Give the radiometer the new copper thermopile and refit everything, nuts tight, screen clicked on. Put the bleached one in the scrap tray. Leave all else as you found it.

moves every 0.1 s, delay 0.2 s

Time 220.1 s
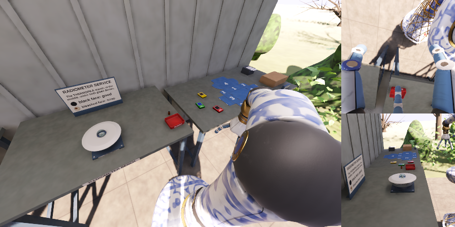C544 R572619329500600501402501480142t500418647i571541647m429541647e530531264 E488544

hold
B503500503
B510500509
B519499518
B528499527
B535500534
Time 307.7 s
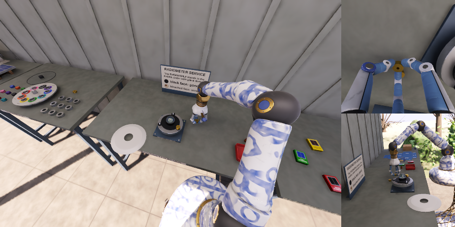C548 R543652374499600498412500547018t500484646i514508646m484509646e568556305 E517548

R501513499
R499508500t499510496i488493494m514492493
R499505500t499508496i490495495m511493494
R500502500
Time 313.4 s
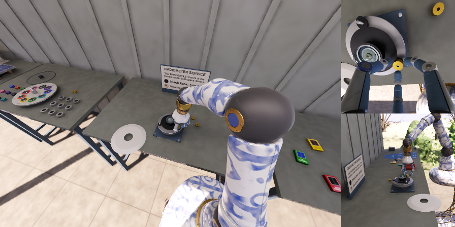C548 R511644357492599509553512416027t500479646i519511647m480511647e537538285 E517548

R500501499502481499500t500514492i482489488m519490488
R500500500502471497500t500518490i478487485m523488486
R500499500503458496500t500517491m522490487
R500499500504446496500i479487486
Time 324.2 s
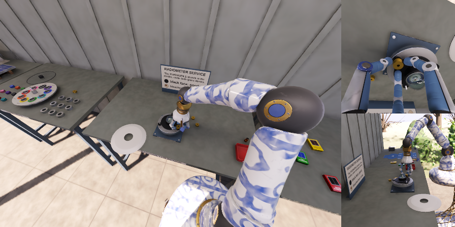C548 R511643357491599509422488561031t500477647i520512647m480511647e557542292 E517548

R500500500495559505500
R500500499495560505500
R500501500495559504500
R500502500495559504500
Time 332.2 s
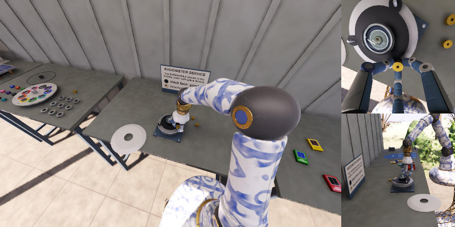C548 R511644357492599509596510473021t500481647i516510648m484509648e541539287 E517548

R500500501505440495500t500513493i484488490m517491490
R500499500505440495500i485489491
R500500500505441495500m516492491e514503505
R500499500505440495500
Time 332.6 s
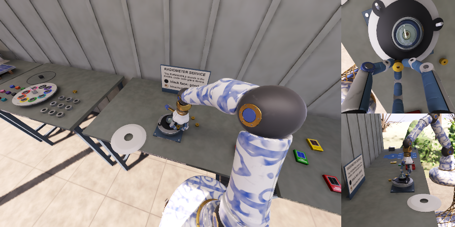C548 R511645357492599509590504544019t500482646i515510646m485508646e544539288 E517548

R501499500505440495500t500511495i485488491
R500500500504441496500
R500500500504440495500
R500499501505441495500
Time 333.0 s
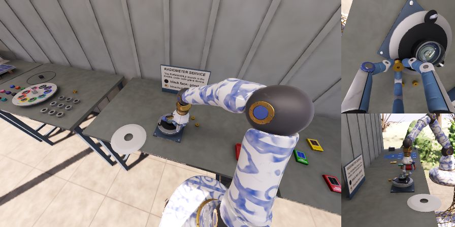C548 R511645357492599509512492599019t500483645i515510646m485509646e550540290 E517548

R500500500505441496500
R501500500505440496500e520508507
R501500500505440495500
R500500500505441495500
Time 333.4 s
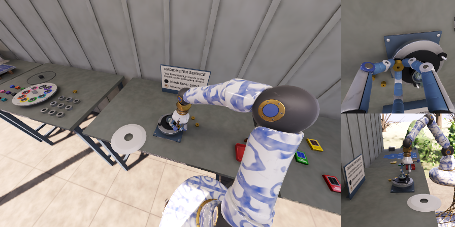C548 R511645357492599509430488570018t500483645i515509646m486509646e556543292 E517548

R500500500505441495500
R500500500505441496500e521513509
R501500500505441496500
R501501501505440495500
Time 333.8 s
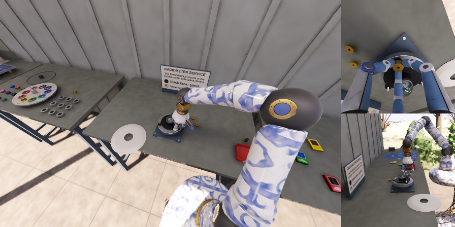C548 R511644357492599508401493488018t500483645i515510646m486509646e564547296 E517548

R500501501505441495500m514490492
R500499501505441495500
R501498501505444496500e519518509
R501498501503466498500
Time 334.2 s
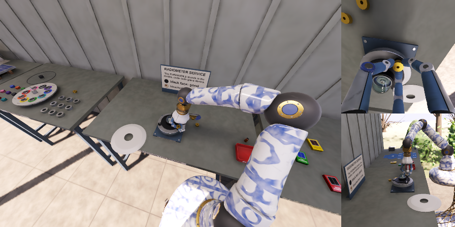C548 R511644357492599509437502422018t500483646i515509646m487509646e573553300 E517548

R500499501501488499500
R500499501
hold
Ri485488491m513489492
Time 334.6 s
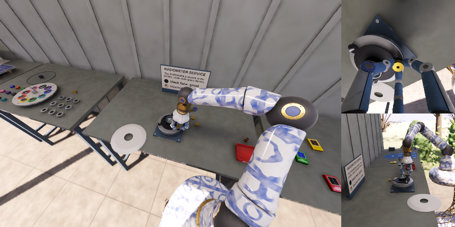C548 R511644357492599509497508400018t500483646i515509646m486510646e578558303 E517548

R500499500
R500498500
R500496500
R500493500
R500490500
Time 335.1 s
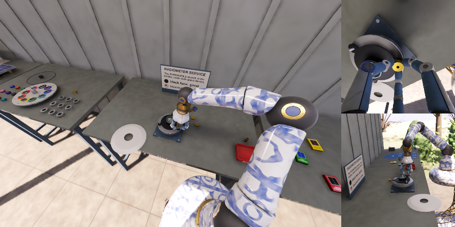C548 R511643357492599509497508400018t500483646i515508646m486509646e578558302 E517548

R502489499500503500500
R510489497498517501500
R520490494496531502500
R528494492495541502500
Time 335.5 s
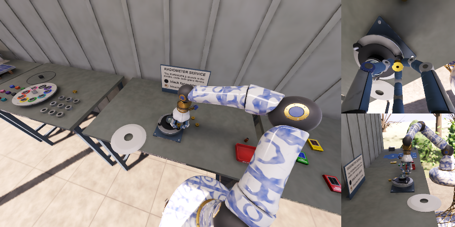C548 R512640356492599509496509400018t500482646i515508646m486508646e578556300 E517548

R532500491495546501500i485490491m512490493
R534505491495549501500e499484477
R534507491495548500500e497486480
R533510491496547500500e494488483
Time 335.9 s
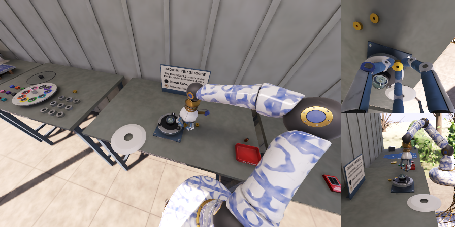C548 R523637353493600507443502418018t500482646i515508646m486508646e578549291 E517548

R531513491496547500500
R531516491496549500500
R528519493496548499500
R524524494497547499500
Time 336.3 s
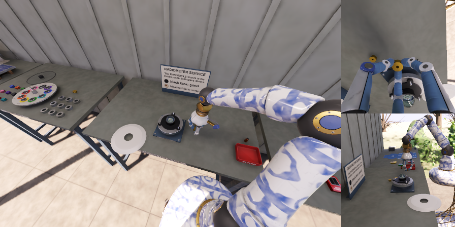C548 R537642349496600504403497477018t500482646i515508646m486508646e576543283 E517548

R520527495498547498500
R513526496498542498500
R506524498498534498500
R502519499499520499500t500513494i486489491m512489493
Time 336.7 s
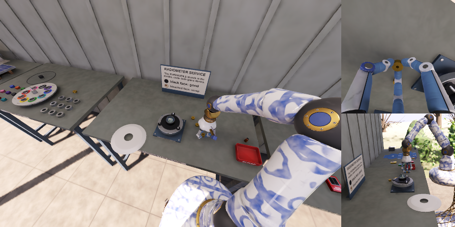C548 R547651347498600502408497539018t500482646i515508646m486508646e572542283 E517548

R501513499
R500508499
R500505500
hold
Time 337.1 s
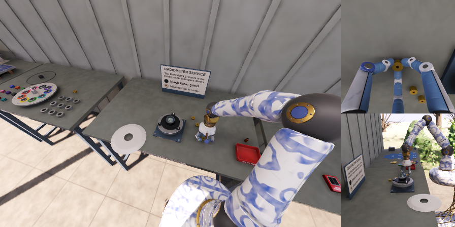C548 R550660346500600500431500573018t500482646i515508646m486508646e570544288 E517548

hold
Rt500510496i490492494m509492495
Rt500503498i496497498m503497498
Rt500499500i501500500m499500500
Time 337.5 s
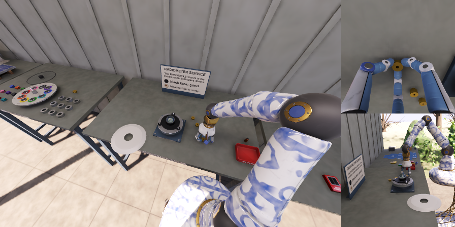C548 R550662346500600500431500572018t500482646i515508646m486508646e571545289 E517548

Rt500499500i501501500m499501500
Rt500499500i502501500m499501500
Rt500498500i502501500m498501500
Rt500494500i505503500m494503500
